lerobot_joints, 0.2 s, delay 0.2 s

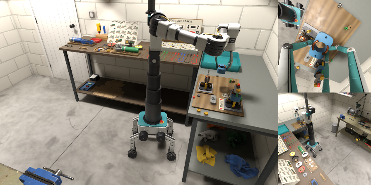R joints 81 39 -85 113 82 -92 88, 542 -114 1034, 1 0 -100, 96 -27 1, 43, tips 0 -49 199, 8 15 195, -8 15 195. Torso joints 478. Base. Camera 22 -1445 1658, -9 83 -54, 100 9 -2
{"j1.pos": 80.6, "j2.pos": 39.3, "j3.pos": -84.7, "j4.pos": 112.6, "j5.pos": 82.2, "j6.pos": -91.9, "j7.pos": 88.2, "grip.pos": 25, "thumb_x.pos": 0.0, "thumb_y.pos": -49.1, "thumb_z.pos": 198.8, "index_x.pos": 8.2, "index_y.pos": 15.1, "index_z.pos": 195.4, "middle_x.pos": -8.1, "middle_y.pos": 15.2, "middle_z.pos": 195.4, "t1.pos": 478.0, "forward.pos": 0.0, "left.pos": 0.0, "turn_left.pos": 0.0}

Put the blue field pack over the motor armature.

{"j1.pos": 83.9, "j2.pos": 46.9, "j3.pos": -82.0, "j4.pos": 129.6, "j5.pos": 88.9, "j6.pos": -95.5, "j7.pos": 97.8, "grip.pos": 16, "thumb_x.pos": 0.0, "thumb_y.pos": 3.9, "thumb_z.pos": 184.7, "index_x.pos": 5.0, "index_y.pos": -19.9, "index_z.pos": 186.5, "middle_x.pos": -4.9, "middle_y.pos": -20.0, "middle_z.pos": 186.5, "t1.pos": 474.7, "forward.pos": 0.0, "left.pos": 0.0, "turn_left.pos": 0.0}
